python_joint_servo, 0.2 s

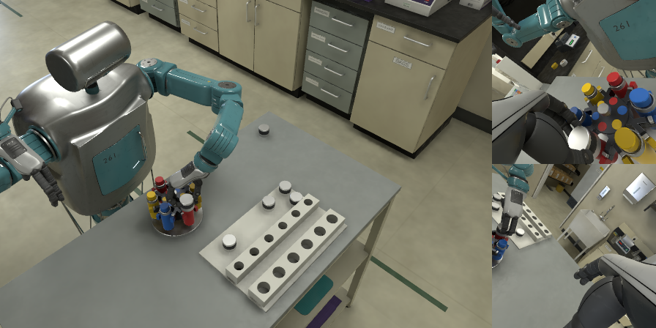R joints 144 77 -59 131 115 -115 60, 299 -314 322, 0 0 -100, 100 -1 0, 96, tips 15 -12 123, 21 106 124, 4 106 125. L joints 105 9 -77 71 121 -85 -62, 479 -44 142, 0 -1 -100, 59 81 -1, 32, tips 16 -23 124, 22 -71 125, 4 -69 125. Torso joints 209. Base. Camera 1035 -568 1016, -40 59 -70, 83 56 1
right.servo_j([2.514, 1.348, -1.031, 2.295, 2.015, -2.012, 1.055])
right.gripper.move(0.096)
right.move_thumb(0.015, -0.012, 0.123)
right.move_index(0.021, 0.106, 0.124)
right.move_middle(0.004, 0.106, 0.125)
left.servo_j([1.826, 0.155, -1.342, 1.239, 2.103, -1.490, -1.077])
left.gripper.move(0.032)
left.move_thumb(0.016, -0.023, 0.124)
left.move_index(0.022, -0.071, 0.125)
left.move_middle(0.004, -0.069, 0.125)
torso.move(0.209)
base.move(0.000, 0.000, 0.000)

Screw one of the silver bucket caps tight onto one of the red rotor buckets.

right.servo_j([2.512, 1.349, -1.032, 2.295, 2.013, -2.010, 1.054])
left.servo_j([1.845, -0.022, -1.352, 0.949, 2.155, -1.773, -1.507])
left.gripper.move(0.017)
left.move_thumb(0.017, -0.042, 0.119)
left.move_index(0.021, -0.057, 0.122)
left.move_middle(0.005, -0.065, 0.123)
